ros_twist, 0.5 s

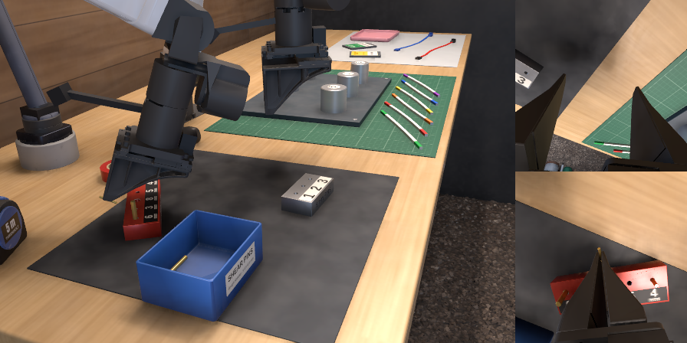R 261 -107 890, -26 -22 -94, -64 76 0, 3. L 364 159 960, 3 0 -100, -51 86 -1, 75. Camera 751 -533 1190, -47 78 -41, 87 50 -3

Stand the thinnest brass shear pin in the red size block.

right_twist: {linear: {x: 0.019, y: 0.017, z: -0.011}, angular: {x: -0.03, y: 0.03, z: 0.00}}
right_gripper: {position: 0.002}
left_twist: {linear: {x: 0.000, y: 0.000, z: 0.000}, angular: {x: 0.00, y: 0.00, z: 0.00}}
left_gripper: {position: 0.075}
